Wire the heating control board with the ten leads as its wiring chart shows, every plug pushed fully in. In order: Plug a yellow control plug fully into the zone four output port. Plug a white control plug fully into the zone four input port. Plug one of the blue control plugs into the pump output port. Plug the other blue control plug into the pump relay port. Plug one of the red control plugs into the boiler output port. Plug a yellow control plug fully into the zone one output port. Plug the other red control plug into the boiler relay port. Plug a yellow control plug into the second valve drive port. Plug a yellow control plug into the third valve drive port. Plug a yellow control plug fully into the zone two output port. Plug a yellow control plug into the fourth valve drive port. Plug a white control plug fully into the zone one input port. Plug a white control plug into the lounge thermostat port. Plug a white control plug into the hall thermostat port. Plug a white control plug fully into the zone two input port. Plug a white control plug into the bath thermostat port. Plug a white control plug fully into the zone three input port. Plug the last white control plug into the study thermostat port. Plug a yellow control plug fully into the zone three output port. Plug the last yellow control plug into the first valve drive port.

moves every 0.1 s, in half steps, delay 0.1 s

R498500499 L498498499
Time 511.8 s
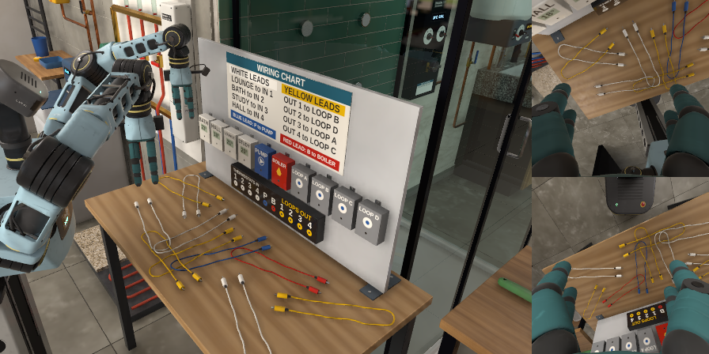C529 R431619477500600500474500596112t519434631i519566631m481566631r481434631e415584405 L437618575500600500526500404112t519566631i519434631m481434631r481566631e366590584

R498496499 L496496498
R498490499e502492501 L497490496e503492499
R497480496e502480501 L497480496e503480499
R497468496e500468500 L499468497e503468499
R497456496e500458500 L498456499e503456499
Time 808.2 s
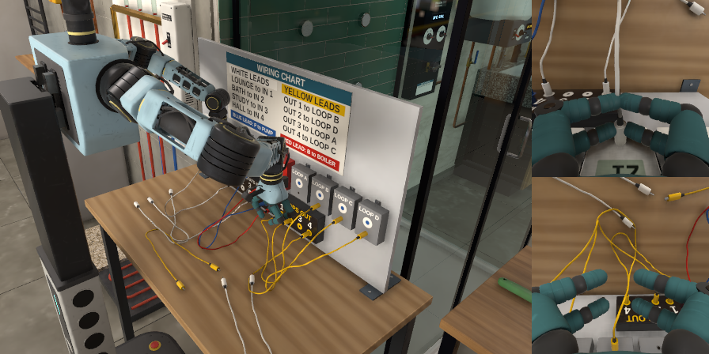C529 R507669493503600503438499578025t519480609i519521609m481520609r481480609e485585424 L462674600501600501439500579000t519505607i519494607m481489607r481511607e396586619

hold
hold
hold
Li500515486m500517486
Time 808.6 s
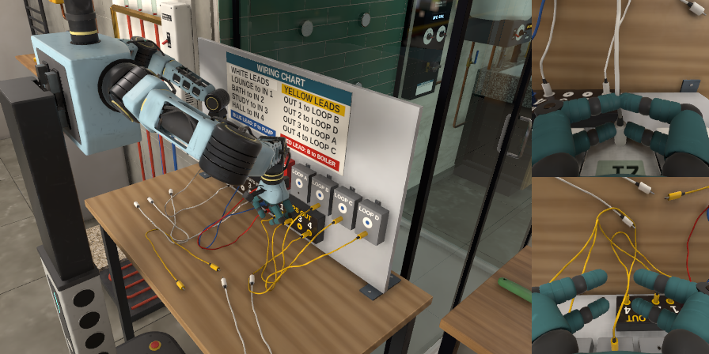C529 R508669493503600503438499578025t519480609i519521609m481520609r481480609e485584424 L462675600502600501439500579000t519505607i519494607m481489607r481511607e395586619

Lt500495494i500510491m500512490r500488490
Lt500506500i500497499m500501498r500499498
Lt500514502i500487502m500492502r500508502
Lt500514502i500485503m500491502r500509502
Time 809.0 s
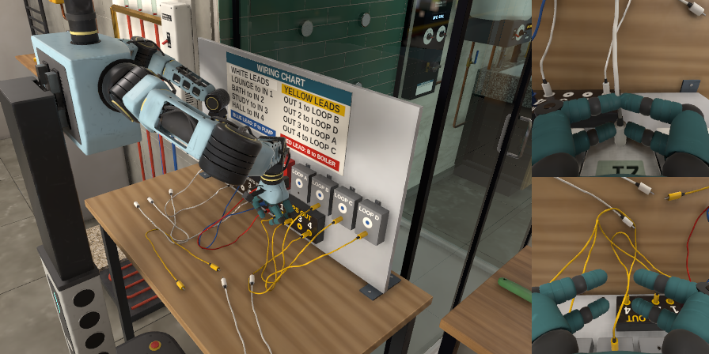C529 R507669493503600503438499578025t519480609i519521609m481520609r481480609e485584424 L462675600501600501439500579000t519507607i519494606m481488607r481512607e395586619

Lt500511502i500487502m500491502r500509502
Lt500504500i500494501m500496501r500505501
Li500498500r500501500
Lt500499500
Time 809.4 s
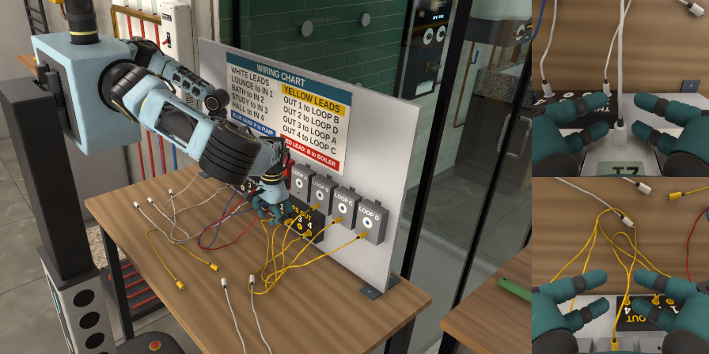C529 R507669493503600503438499578025t519480609i519521609m481520609r481480609e485584424 L462675599501600501439500579025t519521609i519479609m481479609r481521609e395586619

Li500501500r500499500
hold
L494492498
L487482494500500497500
L467470487501494496500e475474519
L442466480504484495500
L410484485501462498500
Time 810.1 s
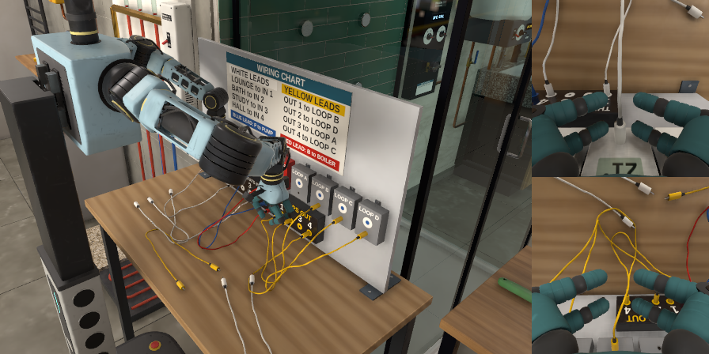C529 R507669493503600503438499578025t519480609i519521609m481520609r481480609e485584424 L461673599502600501438500579024t519520609i519480609m481479609r481520609e394585621

L383510494498438499500
L370530509496420502500
L369538521493412502500
L371538528493410502500
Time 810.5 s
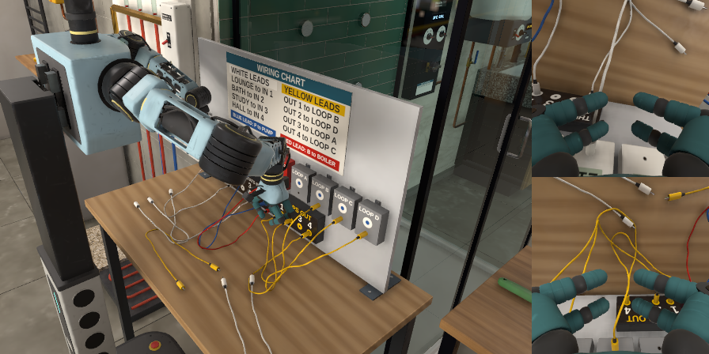C529 R507669493503600503438499578025t519480609i519521609m481520609r481480609e485584424 L445672597503600503419501559024t519520609i519480609m481479609r481520609e382583626

L374540530493408502500e394506515
L376546532493408502500
L382560529495412503500
L403592523495428503500
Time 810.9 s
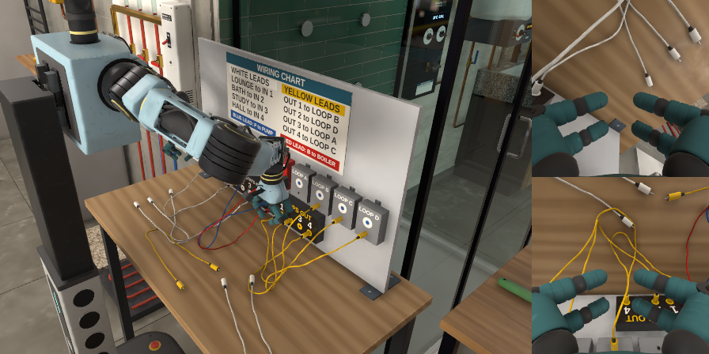C529 R507669493503600503438499578025t519480609i519521609m481520609r481480609e485584424 L425679602502600500401502513024t519520609i519480609m481479609r481520609e364584629

L429622515496450502500
L459636511499472502500
L479630504
L492602501500496500500e541550484
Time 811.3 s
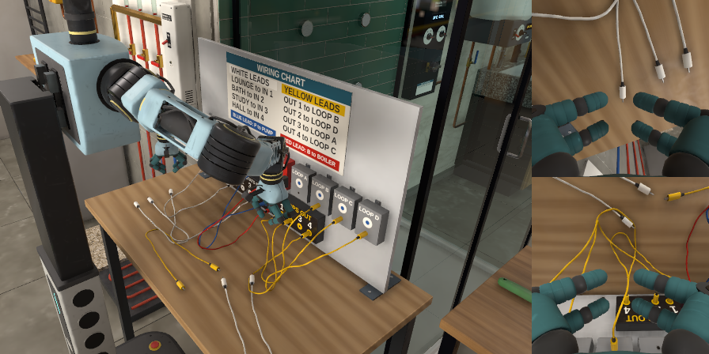C529 R507669493503600503438500578025t519480609i519521609m481520609r481480609e485584424 L412696605501600498402500479024t519520609i519480609m481479609r481520609e358591628

L497572498
L500540497
hold
hold
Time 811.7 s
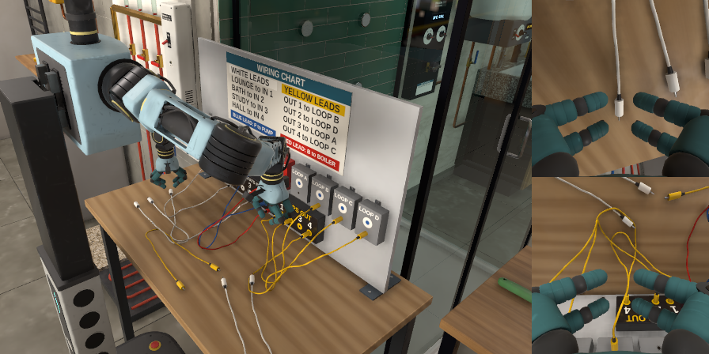C529 R507669493503600503438500578025t519480609i519521609m481520609r481480609e485584424 L412710605500600498403500477024t519520609i519480609m481479609r481520609e363598625

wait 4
L500500500
hold
hold
hold
L498508499
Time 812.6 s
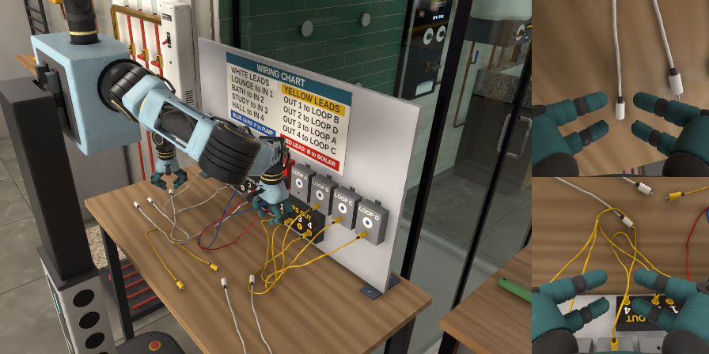C529 R507669493503600503438500578025t519480609i519521609m481520609r481480609e485584424 L412710605501600498403500477024t519520609i519480609m481479609r481520609e364598625

L498518499
L498534496500498500500
L498546496
L498550499
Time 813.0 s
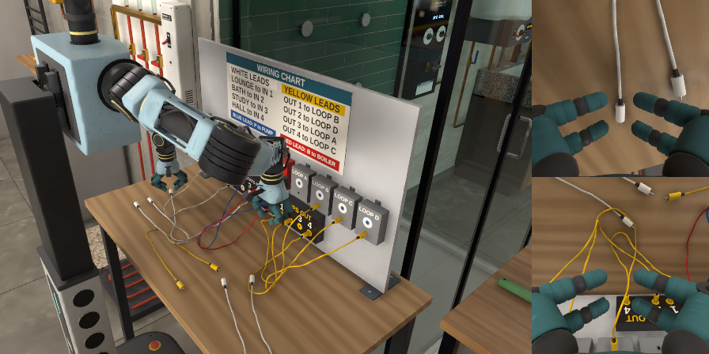C529 R507669493503600503438500578025t519480609i519521609m481520609r481480609e485584424 L412713605500600498403500477024t519520609i519480609m481479609r481520609e365600624

L498546499
L498534499
L498524499501500498500
hold
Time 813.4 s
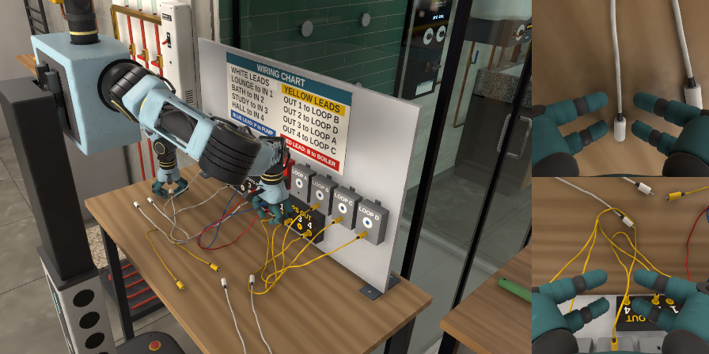C529 R507669493503600503438500578025t519480609i519521609m481520609r481480609e485584424 L412721605500600497403500476024t519520609i519480609m481479609r481520609e368605622

hold
hold
L497504500m500500501
hold
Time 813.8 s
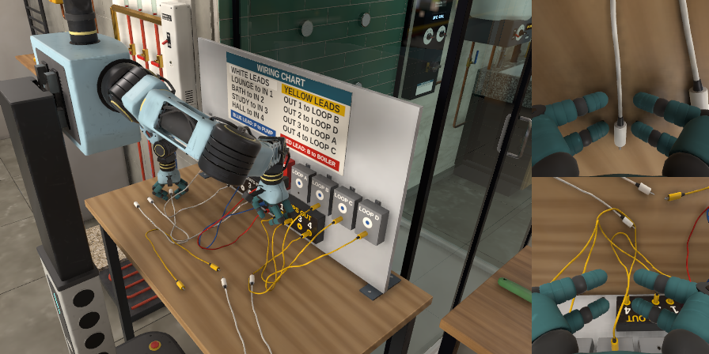C529 R507669493503600503438499578025t519480609i519521609m481520609r481480609e485584424 L412722605501600498403500476024t519520609i519480609m481480609r481520608e368606621

Lr500500501
Lt500495500i500505500m500504501r500496501
hold
Lt500495500i500505500m500504501r500496501
Lt500495500i500505500m500504501r500496501
Lt500495500i500505500m500504501r500496501
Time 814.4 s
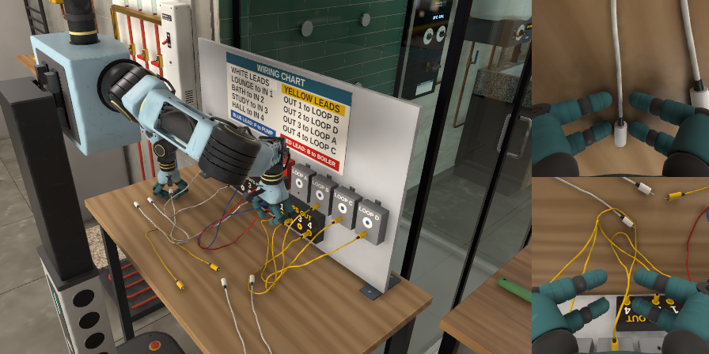C529 R507669493503600503438499578025t519480609i519521609m481520609r481480609e485584424 L412722605501600498403500476014t519515609i519484609m481483608r481516608e368606621

Lt500495500i500505500m500504501r500496501
Lt500495500i500505500m500500501r500501501
Lt500495500i500505500
Lt500495500i500505500
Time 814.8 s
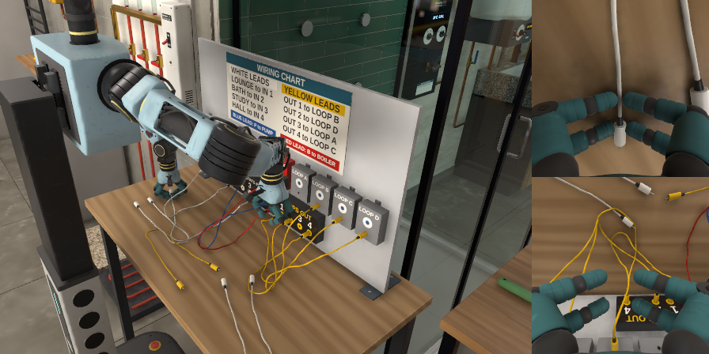C529 R507669493503600503438499578025t519480609i519521609m481520609r481480609e485584424 L412722605501600499403500476003t519509609i519490609m481486609r481513609e368606621

Lt500495500i500505500m500499501
Lt500495500i500505500
Lt500497498i500505497m500504498r500496498
Lt500492492i500513489m500513491r500487491
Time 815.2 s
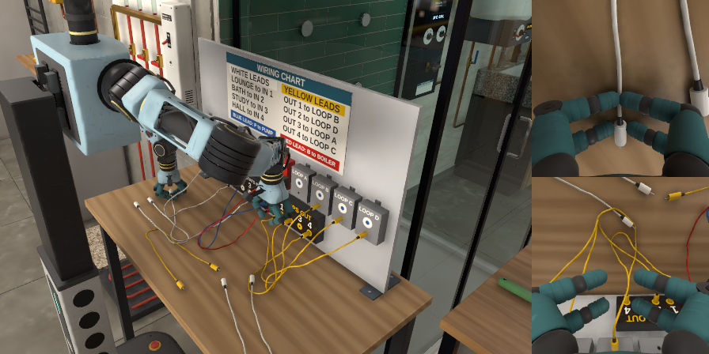C529 R507669493503600503438499578025t519480609i519521609m481520609r481480609e485584424 L412722605501600498403500476000t519506610i519492610m481486609r481514609e368605621

Lt500488488i500519481m500519484r500481484
Lt500487487i500520480m500519483r500481483
Lt500488489i500519482r500482485
hold
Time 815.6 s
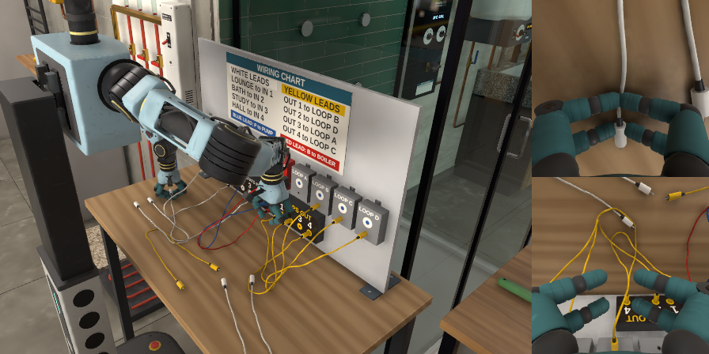C529 R507669493503600503438499578025t519480609i519521609m481520609r481480609e485584424 L412722605501600498403500476000t519505608i519494608m481488607r481511607e368606621

hold
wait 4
L498488499502500501500
L498470499504502501500
L504438501509508502500m500518484
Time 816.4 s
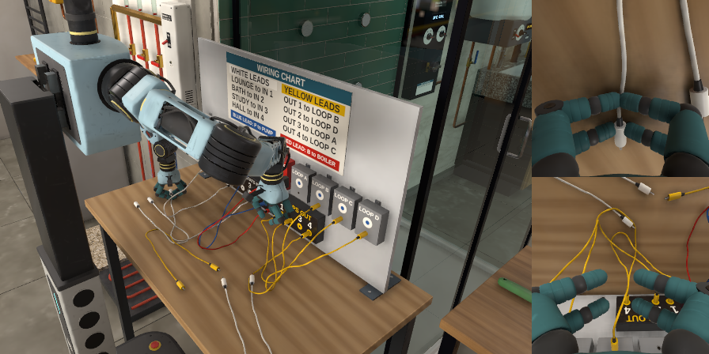C529 R507669493503600503438499578025t519480609i519521609m481520609r481480609e485584424 L412721605500600499403500476000t519505608i519494608m481488607r481511607e368606621

L513410500512520502500e493448525
L533392503509542502500
L550388504506566502500
L563388507503584502500
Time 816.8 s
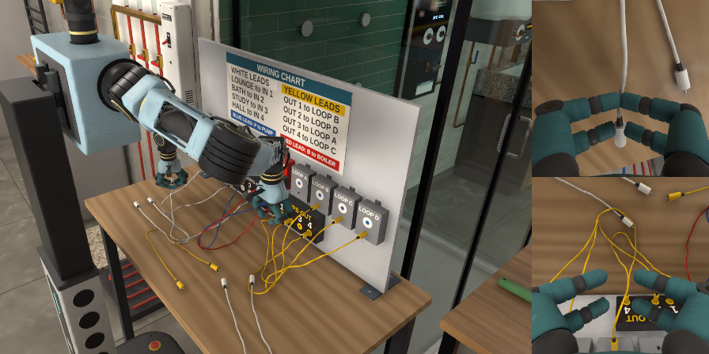C529 R507669493503600503438500578025t519480609i519521609m481520609r481480609e485584424 L415708606500600504401501489000t519505608i519494608m481488607r481511607e366599625

L568390508500592503500
L571390507499594502500
L571392507498596503500e533434510
L572392509498596503500
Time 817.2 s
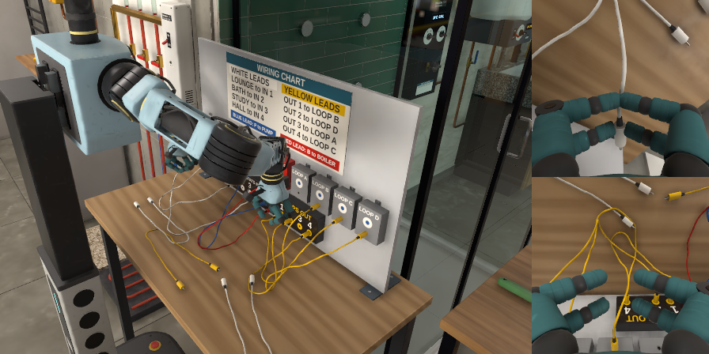C529 R507669493503600503438500578025t519480609i519521609m481520609r481480609e485584424 L426691607501600504407500538000t519505608i519494608m481488607r481511607e370589628

L574398513498592503500
L571426520499572502500
L564458528499548502500
L547484527499526502500
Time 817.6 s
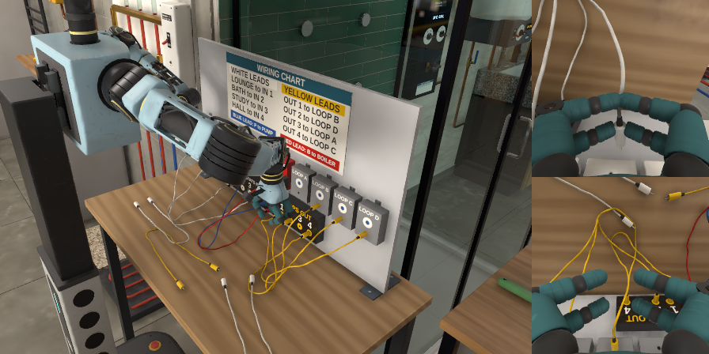C529 R507669493503600503438500578025t519480609i519521609m481520609r481480609e485584424 L438676609502600502435499576000t519505608i519494608m481488607r481511607e375580628

L533496523499512502500
hold
hold
L499500502
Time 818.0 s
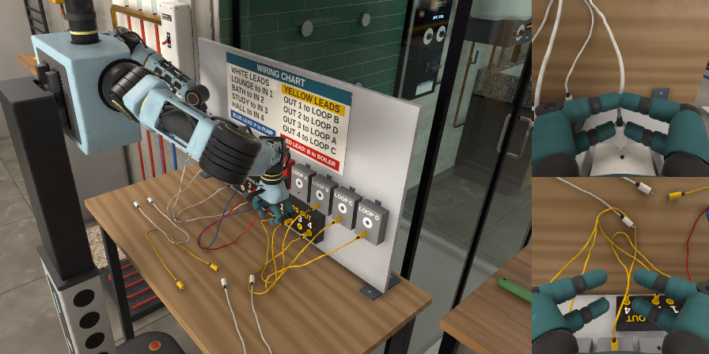C529 R507669493503600503438500578025t519480609i519521609m481520609r481480609e485584424 L443675613501600501441499581000t519505608i519494608m481488607r481511607e379580627

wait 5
L496500499
hold
hold
L499498502
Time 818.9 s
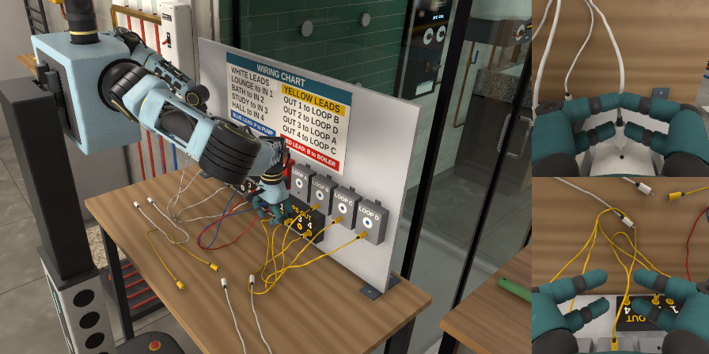C529 R507669493503600503438499578025t519480609i519521609m481520609r481480609e485584424 L443675613501600501441499580000t519505608i519494608m481488607r481511607e379580627

L501496506498500499500
L504496508
L507496508
L508498509
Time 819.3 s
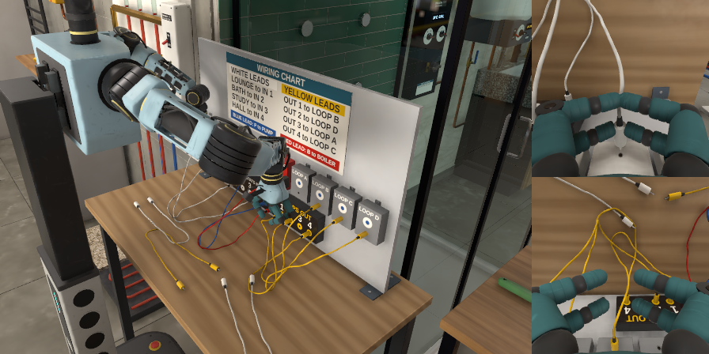C529 R507669493503600503438500578025t519480609i519521609m481520609r481480609e485584424 L444675614501600501441500580000t519505608i519494608m481488607r481511607e379580627

L509498507
L508498509
L508498506
L507498508
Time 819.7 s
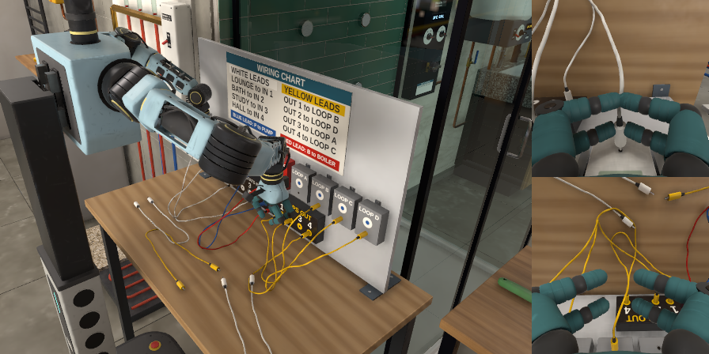C529 R507669493503600503438500578025t519480609i519521609m481520609r481480609e485584424 L446675615501600501441500580000t519505608i519494608m481488607r481511607e380580627

L508498509
L510498510
L513498513
L516498515
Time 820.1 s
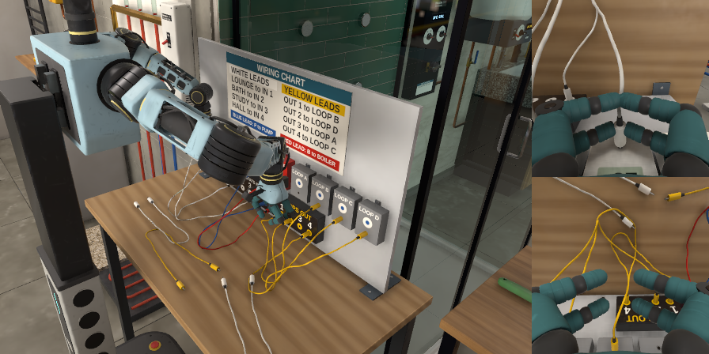C529 R507669493503600503438500578025t519480609i519521609m481520609r481480609e485584424 L447675616501600501441500580000t519505608i519494608m481488607r481511607e381581627

L516500515
L514498514
L511498512
L503498505
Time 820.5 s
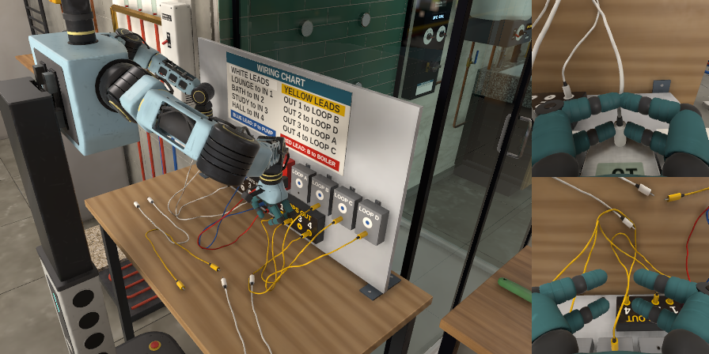C529 R507669493503600503438499578025t519480609i519521609m481520609r481480609e485584424 L448675617501600501441500581000t519505608i519494608m481488607r481511607e382581626

L495500496
L492498497
hold
L494498498
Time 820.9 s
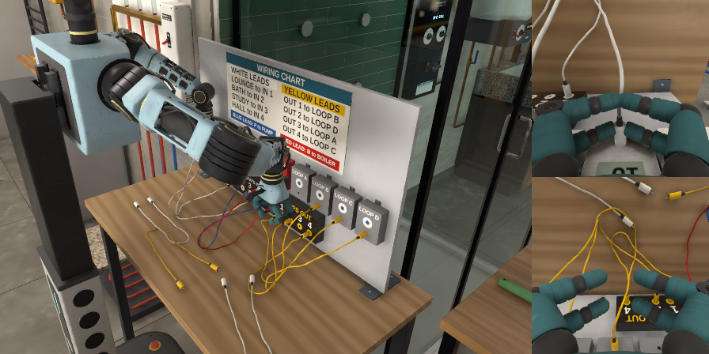C529 R508669493503600503438499578025t519480609i519521609m481520609r481480609e485584424 L448675617501600501441500581000t519505608i519494608m481488607r481511607e382581626

hold
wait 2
Lt500490490i500516485m500516486r500485487
Lt500499496i500505493m500508494r500493494
Lt500511500i500491500m500496500r500505501
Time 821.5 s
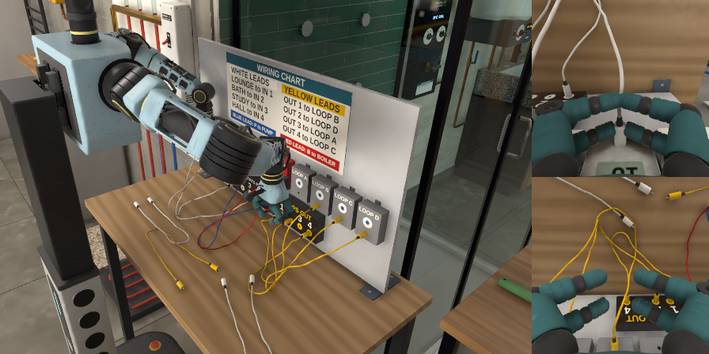C529 R507669493503600503438499578025t519480609i519521609m481520609r481480609e485584424 L448675617501600501441500580000t519505608i519494608m481488607r481511607e382581626

Lt500514501i500486501m500492501r500509502
Lt500515502i500485502m500491502r500509502
Lt500507501i500491502
Lm500497501r500503501
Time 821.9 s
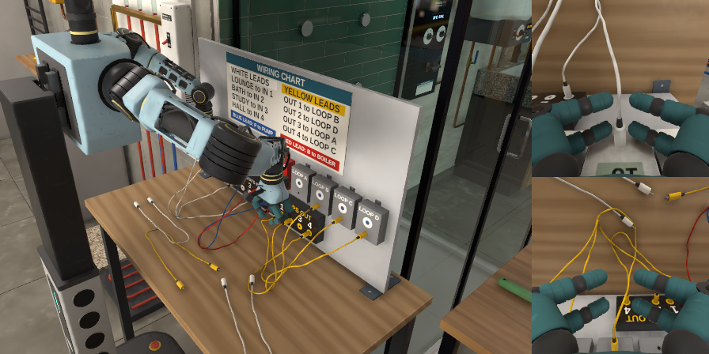C529 R507669493503600503438499578025t519480609i519521609m481520609r481480609e485584424 L448675617501600501441500580019t519518609i519483608m481482608r481518608e381581627

Lm500499500r500501500
Lt500499500m500501500
Li500501500r500499500
L497496498e506492499
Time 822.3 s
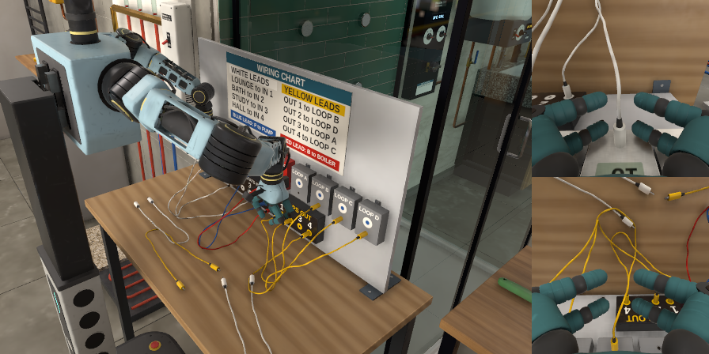C529 R507669493503600503438500578025t519480609i519521609m481520609r481480609e485584424 L448675617501600501441500580025t519521609i519479609m481479609r481521609e381581626

L492488497
L482478488501496498500
L466466476502488497500
L444474461504472495500
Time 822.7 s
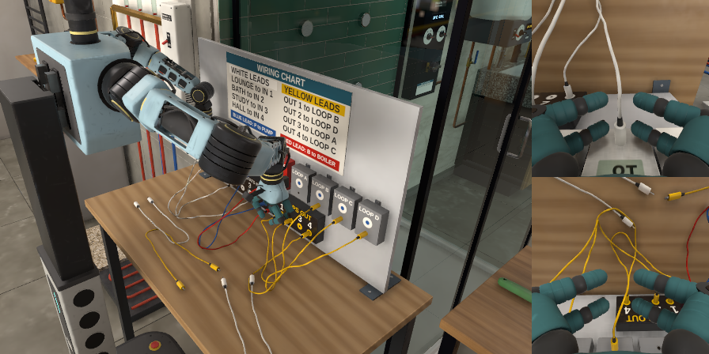C529 R507669493503600503438499578025t519480609i519521609m481520609r481480609e485584424 L447673616501600501440500580023t519520609i519480609m481480609r481520609e381579627

L419498448502450497500
L399526441500430500500
L386546438497418500500
L384552437494414501500e438526504
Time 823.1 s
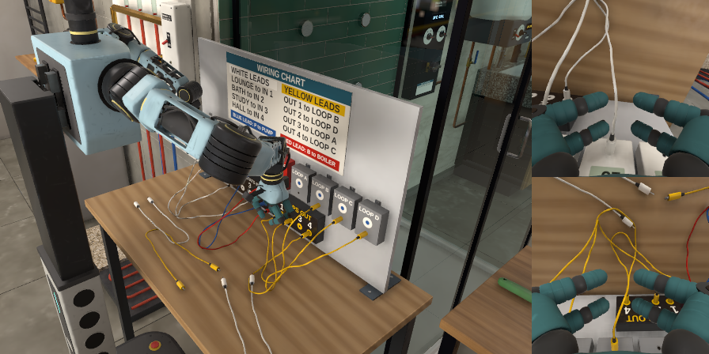C529 R507669493503600503438499578025t519480609i519521609m481520609r481480609e485584424 L437672609503600503424500565023t519520609i519480609m481480609r481520609e372578629

L382556437494412501500e436532500
L382556437494412501500e438532497
L380558438494412501500
L382556437494412501500
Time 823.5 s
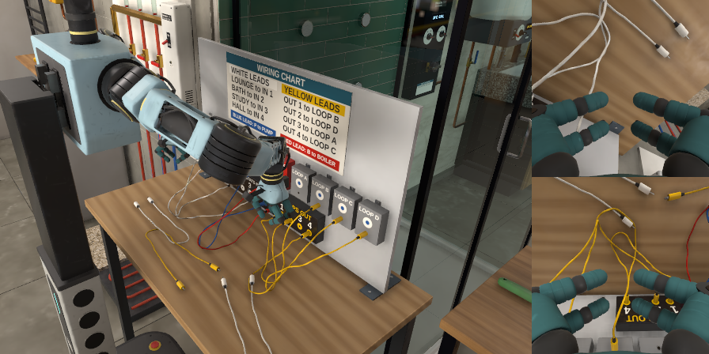C529 R507669493503600503438499578025t519480609i519521609m481520609r481480609e485584424 L419681599502600502403501523023t519520609i519480609m481480609r481520609e362583629

L382556437494412501500
L383560438494412501500e423546478
L385570439494414501500
L402582450497426500500
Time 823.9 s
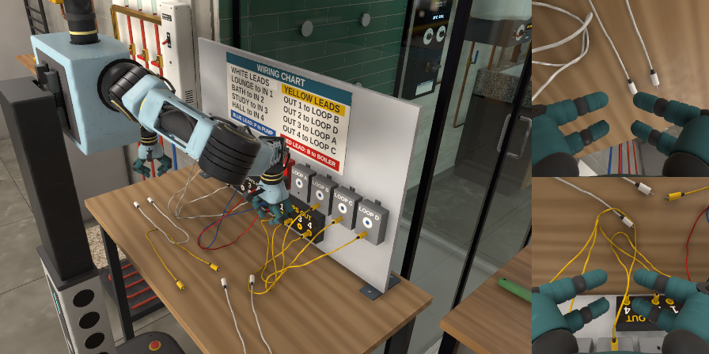C529 R507669493503600503438499578025t519480609i519521609m481520609r481480609e485584424 L400690590501600500403501475023t519520609i519480609m481480609r481520609e351589627

L429594464497448500500
L458590479498472499500
L482574491498488499500
L494548495
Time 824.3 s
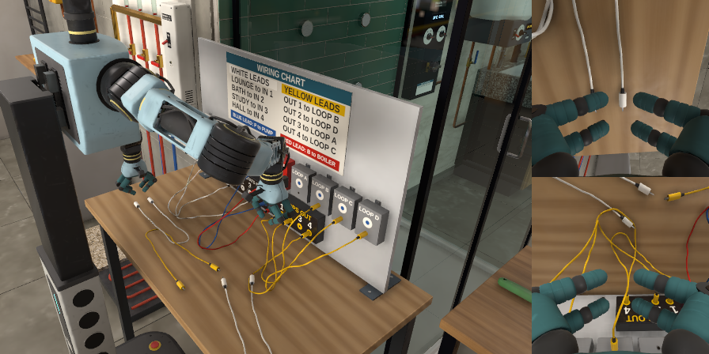C529 R507669493503600503438500578025t519480609i519521609m481520609r481480609e485584424 L387704583501600499417500444023t519520609i519480609m481480609r481520609e346598623

hold
hold
hold
hold
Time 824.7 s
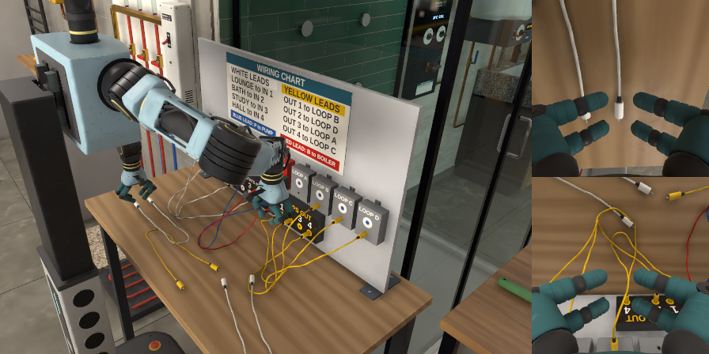C529 R507669493503600503438500578025t519480609i519521609m481520609r481480609e485584424 L387710583501600498418500443023t519520609i519480609m481480609r481520609e348601622

hold
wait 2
L497508500
L499518502
L500536500e524520496
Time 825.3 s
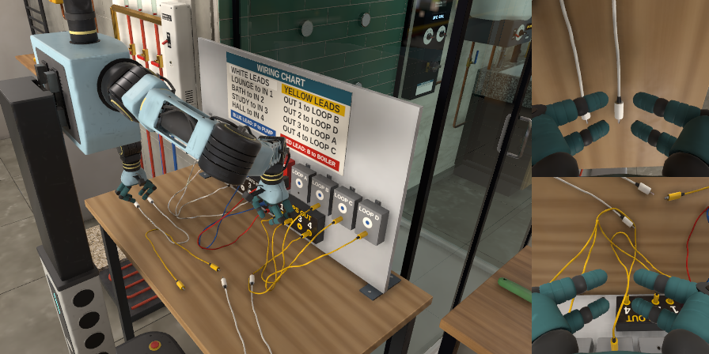C529 R507669493503600503438500578025t519480609i519521609m481520609r481480609e485584424 L387710583501600498418500443023t519520609i519480609m481480609r481520609e348601622

L502550501
L502554501
L500548500
L497536500
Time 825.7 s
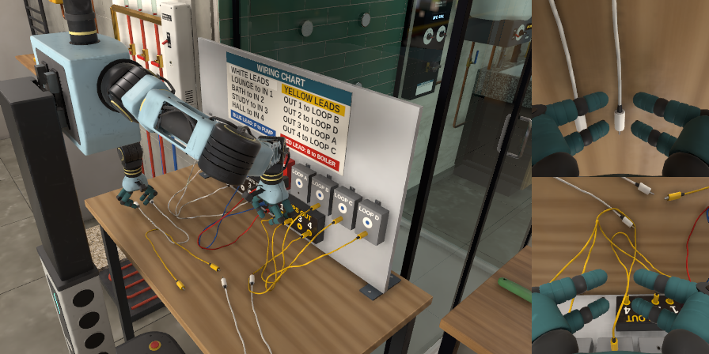C529 R507669493503600503438500578025t519480609i519521609m481520609r481480609e485584424 L387717583501600498418500443023t519520609i519480609m481480609r481520609e352605621

L497524500
L497514500
hold
Li500499500
